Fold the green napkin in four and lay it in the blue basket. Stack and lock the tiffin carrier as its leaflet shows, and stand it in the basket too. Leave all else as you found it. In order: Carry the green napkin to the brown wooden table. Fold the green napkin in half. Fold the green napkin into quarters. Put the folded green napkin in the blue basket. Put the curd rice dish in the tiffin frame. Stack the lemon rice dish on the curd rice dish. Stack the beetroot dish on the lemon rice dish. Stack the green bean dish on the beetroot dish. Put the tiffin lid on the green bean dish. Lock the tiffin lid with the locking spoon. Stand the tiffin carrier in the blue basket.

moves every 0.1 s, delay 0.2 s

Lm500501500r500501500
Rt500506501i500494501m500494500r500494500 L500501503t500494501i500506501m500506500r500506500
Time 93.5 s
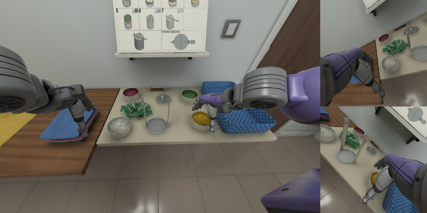C542 R543580321500600500470500595096t515488623i521606624m504606625r487607622e620529267 L443565306500600500530500405096t515512623i521394624m504394625r487393622e387534245 E482542

Rt500511501i500489501m500488500r500488500 L500504508500502500500t500489501i500511501m500512500r500512500
Rt500511501i500488501m500488500r500488500 L499508517500503500500t500488501i500512501m500512500r500512500
Rt500512500i500488500m500488500r500488500 L499511525500505499500t500487500i500512500m500512500r500512500
Rt500512500i500489500m500488500r500488500 L499513531500506499500t500488500i500511500m500512500r500512500
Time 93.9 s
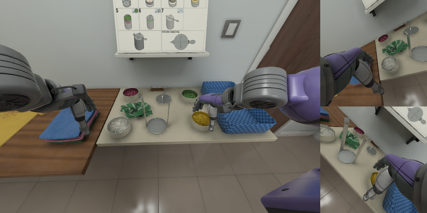C542 R543580321500600500470500595083t515498624i521595626m504596625r488596622e620529267 L443566309500600500528500404082t515502624i521405626m504404625r488404622e388535246 E482542

Rt500512500i500489500m500488500r500488500 L498514534501506499500t500488500i500511500m500512500r500512500
Rt500512500i500489500m500488500r500488500 L499515536501507499500t500487500i500511500m500512500r500512500
Rt500511500i500489500m500488500r500488500 L499515536501507499500t500489500i500512500m500512500r500512500
Rt500510500i500488500m500488500r500488500 L499515536500507499500t500490500i500512500m500512500r500512500e510505514
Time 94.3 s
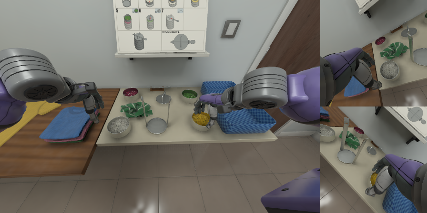C542 R543580321500600500470500595055t515512624i521581626m504581625r488581622e620529267 L443572324502600500518499402054t515487624i521419626m504419625r488419622e391539250 E482542

Rt500509500i500494500m500495500r500495500 L498515537500507499500t500491500i500507500m500507500r500505500e511505514
Rt500502500i500494500m500495500r500495500 L498515537501506499500t500496500i500506500m500505500r500505500e512504515
Rt500503500m500497500 L499516537501506499500t500497500m500503500r500503500e514506516
Rt500500499i500498500m500499500 L499515537501507499500t500500499i500502500m500501500
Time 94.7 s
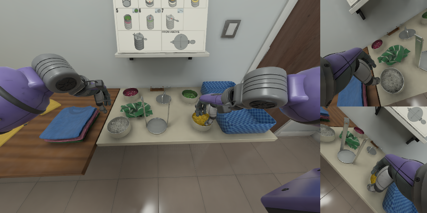C542 R543580321500600500470500595034t515522624i521571626m504571625r488571622e620529267 L442579339503600499509499400031t515476624i521430626m504430625r488429622e396541257 E482542

Rt501510498i500494498m500497499 L499514536501507499500t500492498i500505499m500503499
Rt500502500i500500499m500499500 L498515536501507499500t500498500i500501500m500501500
Rt500504500i500497500m500498500 L499515536501507499500t500495499i500504499m500502499
Rt500509498i500495499m500497499 L499515537501507499500t501490498i500506498m500504499
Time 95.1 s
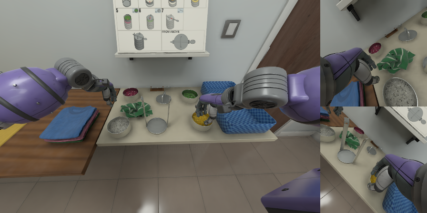C542 R543580321500600500470500595024t516528623i521565624m504568625r488569622e620529267 L442585355504600499498499400023t515472623i521435625m504433625r488432622e404544265 E482542

Rt500499501i500502501m500501500 L499515537501506499500t500501501i500498500m500499500
Rm500501500 L499516535501506499500m500499501
Ri500505501 L499518530501505499500t499507502
L499521520501504499500
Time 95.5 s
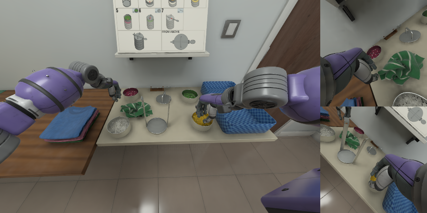C542 R543580321500600500470500595024t515528624i521567625m504568625r488569622e620529267 L442592370506600498488499401021t515470624i521434625m504433625r488432622e418546275 E482542

Rt500499500 L500523510
L500521503
L500517501
L500510500
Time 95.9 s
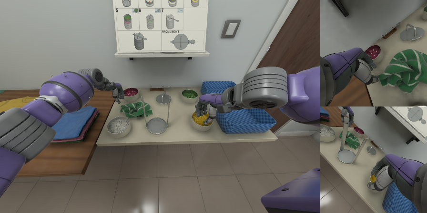C542 R543580321500600500470500595027t515526625i521568625m504568625r488569622e620529267 L441601376507600498485499401025t515473625i521433625m504433625r488432622e428548279 E482542

hold
L500500500
hold
hold
L500506500
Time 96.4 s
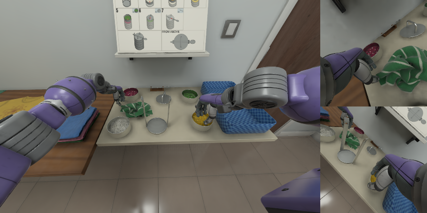C542 R543580321500600500470500595027t515526625i521568625m504568625r488569622e620529267 L441604376507600499485500401025t515473625i521433625m504433625r488432622e429549279 E482542

L500512500
L501516501
L501517501
L501517500
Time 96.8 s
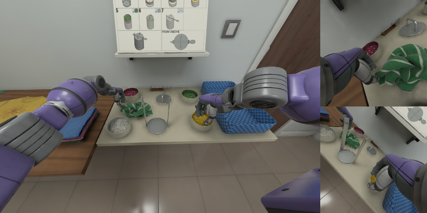C542 R543580321500600500470500595027t515526625i521568625m504568625r488569622e620529267 L441608376507600499485500401025t515473625i521433625m504433625r488432622e431551279 E482542

L499514500
L500508500
L500503500
hold
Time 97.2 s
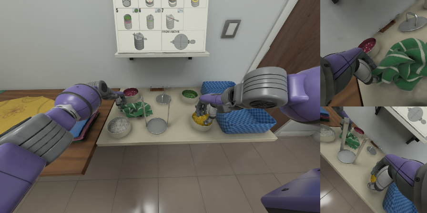C542 R543580321500600500470500595027t515526625i521568625m504568625r488569622e620529267 L442614376507600499485500401025t515473625i521433625m504433625r488432622e435553280 E482542

Lt500496500i500502500m500503500r500503500
Lt500493500i500504500m500505500r500505500
Li500504500m500505500r500505500
Lt500494500i500504500m500505500r500505500
Lt500495500i500504500m500505500r500505500
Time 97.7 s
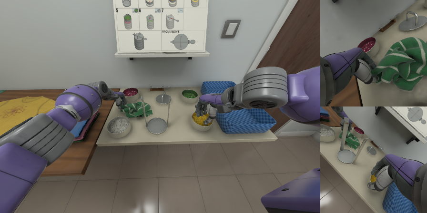C542 R543580321500600500470500595027t515526625i521568625m504568625r488569622e620529267 L442614376507600499485500401018t515469625i521435625m504436625r488435622e435553280 E482542

Lt500495500i500505500m500505500r500505500
Lt500495500i500505500m500505500r500505500
Lt500495500i500505500m500505500r500505500
Lt500495500i500505500m500506500r500505500
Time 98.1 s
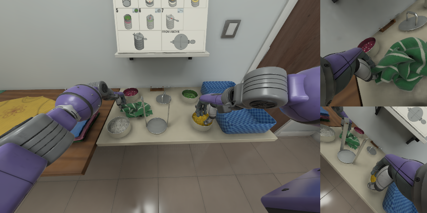C542 R543580321500600500470500595027t515526625i521568625m504568625r488569622e620529267 L442614376507600499485500401006t515463625i521440625m504442626r488441622e435553280 E482542

Lt500494500i500505500m500506500r500505500
Lt500494500i500505500m500506500r500505500
Lt500494499i500506499m500506499r500506500
Li500507499r500505500
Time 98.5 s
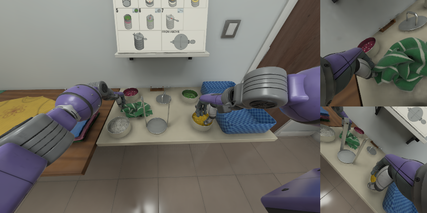C542 R543580321500600500470500595027t515526625i521568625m504568625r488569622e620529267 L442614376507600499485500401000t515459625i521445626m504448626r488447622e435553280 E482542

Lt500493498i500504499m500503498
Lt502476491i499512495m501507496
Lt504460481i498520490m501512493
Lt507451471i497527485m502516491
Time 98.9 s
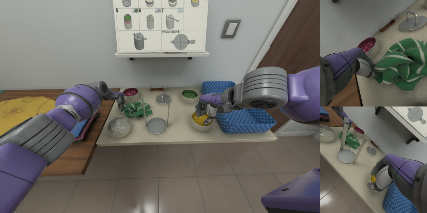C542 R543580321500600500470500595027t515526625i521568625m504568625r488569622e620529267 L442614376507600499485500401000t515459626i522447626m504450627r488453622e435553280 E482542

hold
hold
Lt507454472
hold
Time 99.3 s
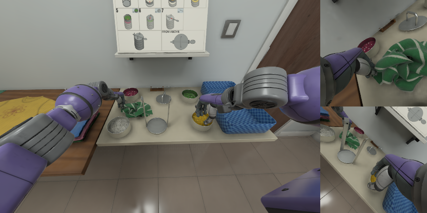C542 R543580321500600500470500595027t515526625i521568625m504568625r488569622e620529267 L442614376507600499485500401000t515455625i521447626m504451626r488453622e435553280 E482542

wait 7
L500498500
L500494499
L500488498
L499483497
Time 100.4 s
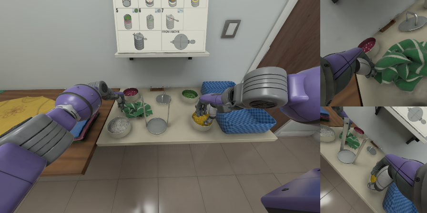C542 R543580321500600500470500595027t515526625i521568625m504568625r488569622e620529267 L442613376507600499485500401000t515454625i521446626m503452626r488453622e433553280 E482542

L500476495e478491494
L500470494e476487493
L499463492
L498458490501500499500
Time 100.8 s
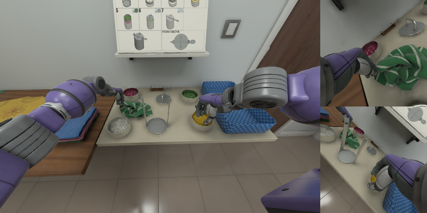C542 R543580321500600500470500595027t515526625i521568625m504568625r488569622e620529267 L442603374506600499485500401000t515454625i521446626m503452626r488453622e424549277 E482542

L497453487501500498500
L495452484501500498500
L494451481501500497500
L493451479502499496500e474481484
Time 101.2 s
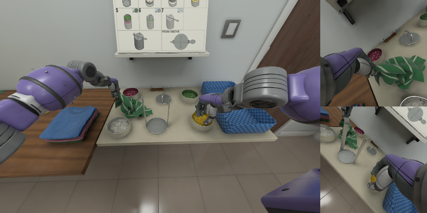C542 R543579321500600500470500595027t515526625i521568625m504568625r488569622e620529267 L440584368508600501485502401000t515454625i521446626m503452626r488453622e413543272 E482542

L492452478502499496500
L491452476502500496500
L490453474502500495500
L489452473503500495500
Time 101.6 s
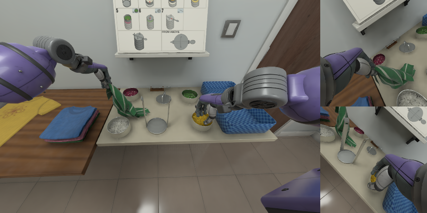C542 R543580321500600500470500595027t515526625i521568625m504568625r488569622e620529267 L437563359513599504486506401000t515454625i521447626m503452626r488453622e403536265 E482542

L488453473503500495500e482485481
L489453474502499495500e484483480
L490457475502499496500e487483483
L490460477502500496500
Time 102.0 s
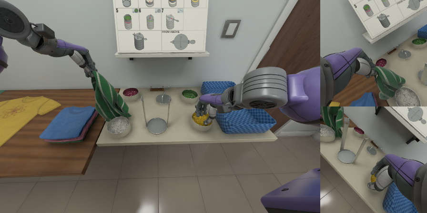C542 R543580321500600500470500595027t515526625i521568625m504568625r488569622e620529267 L433542348520597509488512401000t515454625i521447626m503452626r488453622e394529256 E482542

L491464480502500496500
L492469482502500497500
L494477486501500498500
L496481489501500498500
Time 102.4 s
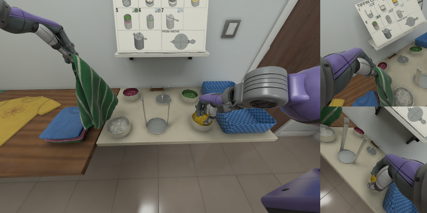C542 R543579321500600500470500595027t515526625i521568625m504568625r488569622e620529267 L429527339525596512489515402000t515454625i521447626m503452626r488453622e391524250 E482542

L498488493
L499493496500500499500
L499497499
hold
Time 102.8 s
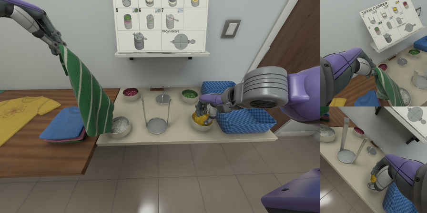C542 R543579321500600500470500595027t515526625i521568625m504568625r488569622e620529267 L428521335527595513489517402000t515454625i521446626m503452626r488453622e390523248 E482542

hold
hold
hold
hold
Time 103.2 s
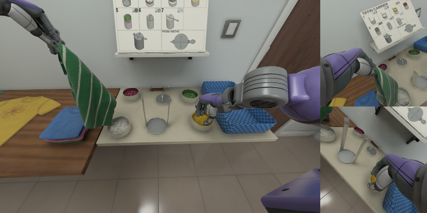C542 R543579321500600500470500595027t515526625i521568625m504568625r488569622e620529267 L427520335527595513490516402000t515454625i521446626m503452626r488453622e390522248 E482542

hold
hold
hold
hold
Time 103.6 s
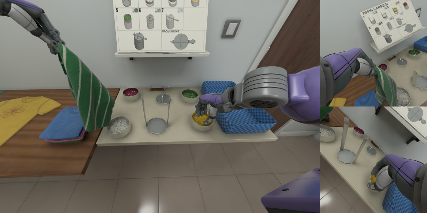C542 R543579321500600500470500595027t515526625i521568625m504568625r488569622e620529267 L427520335527595513490516402000t515454625i521446626m503452626r488453622e390522248 E482542

hold
hold
hold
hold
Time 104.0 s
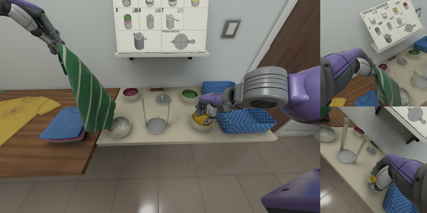C542 R543579321500600500470500595027t515526625i521568625m504568625r488569622e620529267 L428520335527595513490516402000t515454625i521446626m503452626r488453622e390522248 E482542

hold
hold
hold
hold
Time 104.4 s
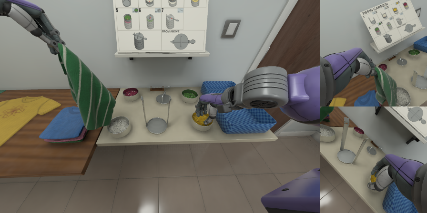C542 R543579321500600500470500595027t515526625i521568625m504568625r488569622e620529267 L428520335527595513490516402000t515454625i521446626m503452626r488453622e390522248 E482542

hold
hold
hold
hold
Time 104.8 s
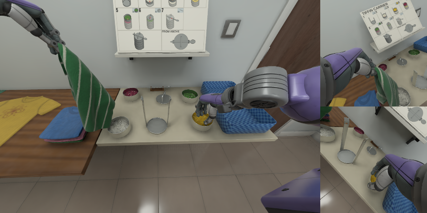C542 R543579321500600500470500595027t515526625i521568625m504568625r488569622e620529267 L427520335527595513490516402000t515454625i521446626m503452626r488453622e390522248 E482542

hold
hold
hold
hold
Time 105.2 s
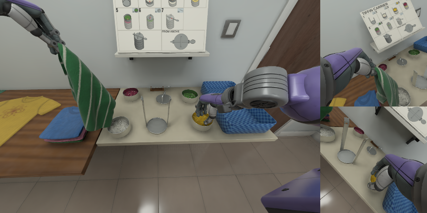C542 R543579321500600500470500595027t515526625i521568625m504568625r488569622e620529267 L427520335527595513490516402000t515454625i521446626m503452626r488453622e390522248 E482542

hold
hold
hold
hold
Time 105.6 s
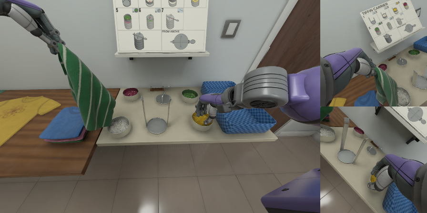C542 R543579321500600500470500595027t515526625i521568625m504568625r488569622e620529267 L427520335527595513490516402000t515454625i521446626m503452626r488453622e390522248 E482542

hold
hold
hold
hold
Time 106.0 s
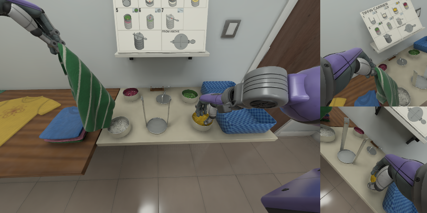C542 R543579321500600500470500595027t515526625i521568625m504568625r488569622e620529267 L427520335527595513490516402000t515454625i521446626m503452626r488453622e390522248 E482542

R500497500e500499500 L500496500501500500500e501502501
R500489500e500497499 L501488499e505502507
R500481500501500500500e500496499 L501479499e510499512
R500475500e500498499 L500474499e512495514
R500475501e499501500 L500476500e512493512
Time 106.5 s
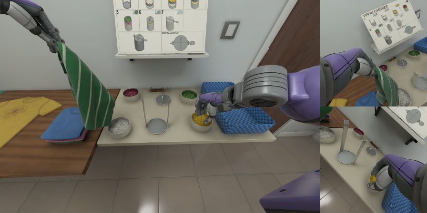C542 R543578322500600500470500595027t515526625i521568625m504568625r488569622e620531267 L427519336527595514490518402000t515454625i521446626m503452626r488453622e391526252 E482542

R500481500e498502500 L500483500e511493509
R500489500e498501499 L500490501e510495505
R500498500499500500500e498503499 L499499502e508502504
hold
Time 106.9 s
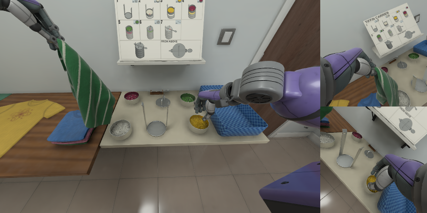C542 R542579325500600501470499595027t515526625i521568625m504568625r488569622e618541270 L427520338528595514490517402000t515454625i521446626m503452626r488453622e395532259 E482542

L500503501
L500498499500500500500
hold
L500499500
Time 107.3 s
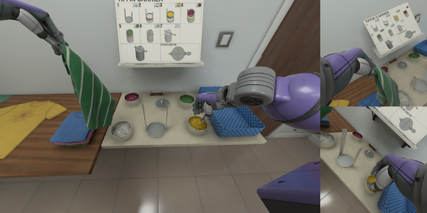C542 R542581325500600500470500595027t515526625i521568625m504568625r488569622e618543270 L426522339528595514490517402000t515454625i521446626m503452626r488453622e396535260 E482542

R500500500
hold
E502500
E518500
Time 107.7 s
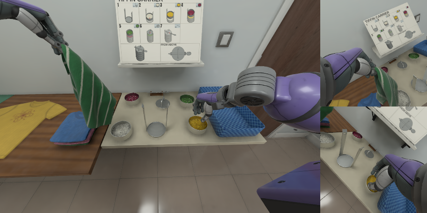C542 R542581325500600500470500595027t515526625i521568625m504568625r488569622e618542270 L426522339528595514490517402000t515454625i521446626m503452626r488453622e396535260 E482542

E543500
L500500500 E564500
E567500
E550500
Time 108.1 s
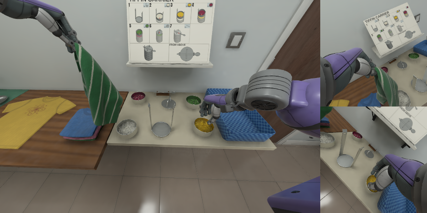C542 R555581318500600500483500599027t515526625i521568625m504568625r488569622e623542254 L442522348529595510476517404000t515454625i521446626m503452626r488453622e402535274 E490542

hold
hold
hold
hold
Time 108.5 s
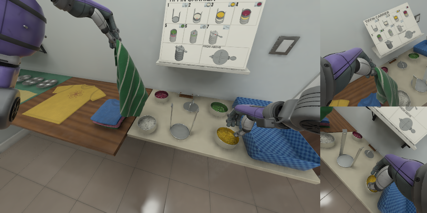C542 R569581308500600500500500600027t515526625i521568625m504568625r488569622e625542232 L463522356530595505460517410000t515454625i521446626m503452626r488453622e411535290 E500542

hold
hold
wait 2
R499498501500499500500
R497497502500497500500e500501503
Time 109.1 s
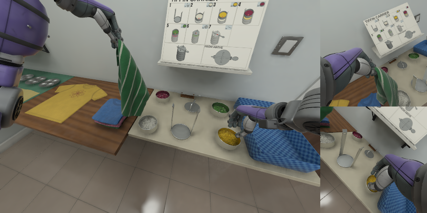C542 R569581307500600500501500600027t515526625i521568625m504568625r488569622e625542232 L464522357530595504460517410000t515454625i521446626m503452626r488453622e411535290 E500542

R496495504500496501500e500499504
R494493505500495501500e501498504
R493491506501493501500e499498506
R492490507501492501500e499498507
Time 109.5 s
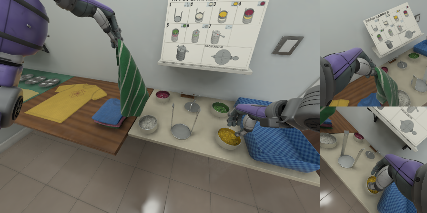C542 R568579308499600500496500600027t515526625i521568625m504568625r488569622e625542234 L464522356530595504460517410000t515454625i521446626m503452626r488453622e411534290 E500542

R491488508501491502500e499497508
R490485508502490502500e498495509
R490484508502490501500e500495508
R489482508503490501500e499493509
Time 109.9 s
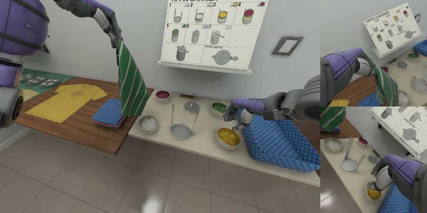C542 R564575312497600501484498599027t515526625i521568625m504568625r488569622e625541237 L464522357530595504460517410000t515454625i521446626m503452626r488453622e411535290 E500542

R490482508503490501500e499493509
R490482508503490501500e499492509
R491481507503490501500e500491506
R492480506504491501500e498491507
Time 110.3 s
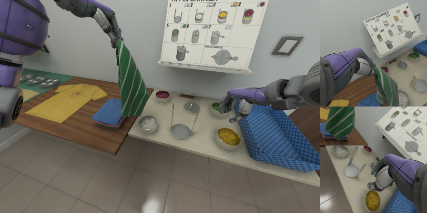C542 R560567315496600505469494595027t515526625i521568625m504568625r488569622e624538241 L464522357530595504460517410000t515454625i521446626m503452626r488453622e411535290 E500542

R493482505504492501500e498491506
R494485504503493500500e499492505
R495486504503494500500e499492504
R496488503502495500500e499495504
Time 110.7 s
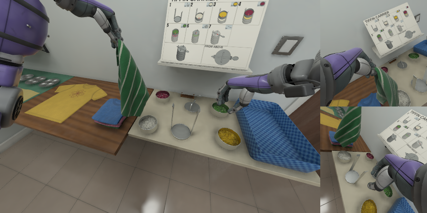C542 R557559318494599509457489590027t515526625i521568625m504568625r488569622e624534244 L464522356530595504460517410000t515454625i521446626m503452626r488453622e411534290 E500542

R498491502502497500500e500495501
R499495501501498500500
hold
R500500500
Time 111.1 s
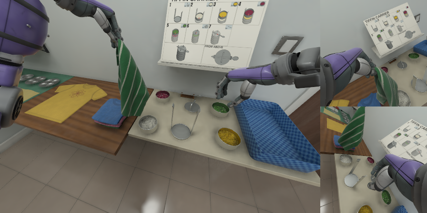C542 R555554319493599512451486586027t515526625i521568625m504568625r488569622e623532245 L464522357530595504460517410000t515454625i521446626m503452626r488453622e411535290 E500542

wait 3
B500501500
B500503499
B500506499
B500508498
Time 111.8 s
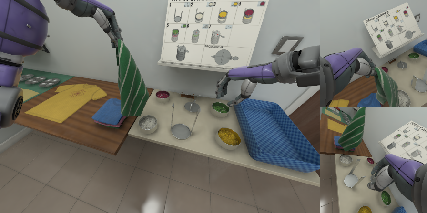C542 R555554319493599512451486586027t515526625i521568625m504568625r488569622e623532245 L464522357530595504460517410000t515454625i521446626m503452626r488453622e411535291 E500542

B499509498
B499511498
B499513497
B500515496
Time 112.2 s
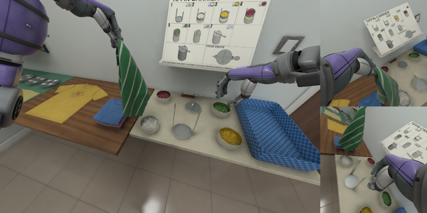C542 R555554319493599512451486586027t515526625i521568625m504568625r488569622e623532245 L464522357530595504460517410000t515454625i521446626m503452626r488453622e411535290 E500542

B500517496
B499518496
B499520496
B499522496
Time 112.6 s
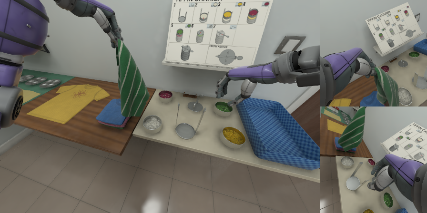C542 R555554319493599512451486586027t515526625i521568625m504568625r488569622e622532244 L464522356530595504460517410000t515454625i521446626m503452626r488453622e410535290 E500542

B499524495
B499525494
B499527494
B499528494
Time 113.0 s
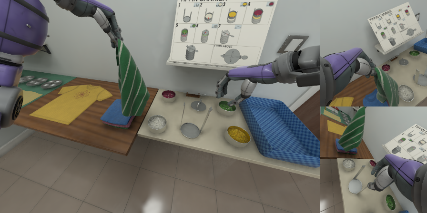C542 R555554319493599512451486586027t515526625i521568625m504568625r488569622e622532244 L464522357530595504460517410000t515454625i521446626m503452626r488453622e410535291 E500542

B498529494
B498531493
B499533493
B499534492
